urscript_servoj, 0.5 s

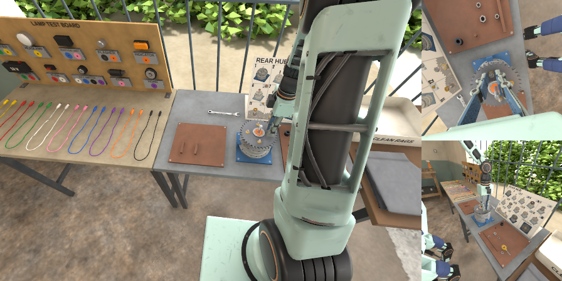R joints -13 29 -23 113 17 41 70, 469 -49 139, 0 0 -100, -100 2 0, 22. Torso joints 414. Base. Camera -9 143 710, 57 6 -82, 11 -99 0
servoj([-0.2242, 0.4998, -0.4073, 1.9795, 0.2959, 0.7227, 1.2234])
rq_move(215)
set_torso([0.414])
set_base([0.000, 0.000, 0.0000])

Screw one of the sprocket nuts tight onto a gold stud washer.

servoj([0.0116, 0.4663, -0.1215, 1.9832, 0.0879, 0.6982, 0.2047])
set_base([0.000, 0.000, 0.0001])
